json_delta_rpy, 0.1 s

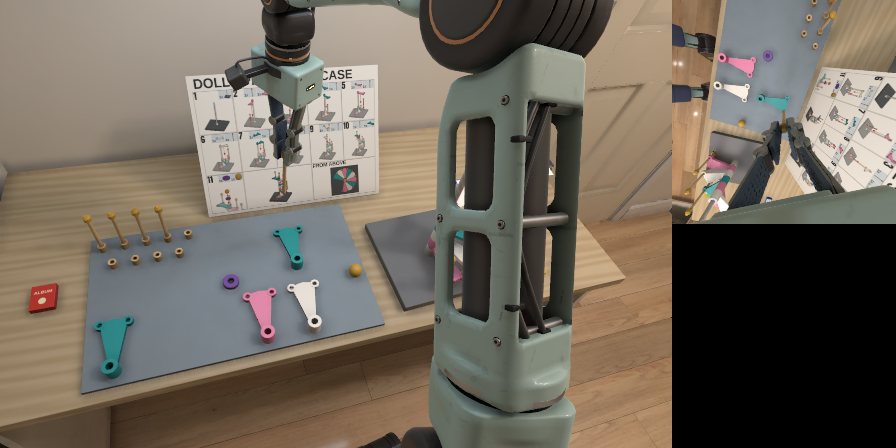R 590 -89 259, 1 0 -100, 93 36 1, 13. Base. Camera 62 152 770, 52 -37 -77, -47 -88 10

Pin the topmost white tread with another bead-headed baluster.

{"arm": {"position": {"x": -10.7, "y": -24.1, "z": 6.9}, "rotation": {"roll": -0.1, "pitch": 0.1, "yaw": -0.9}, "grip": 0.06}}
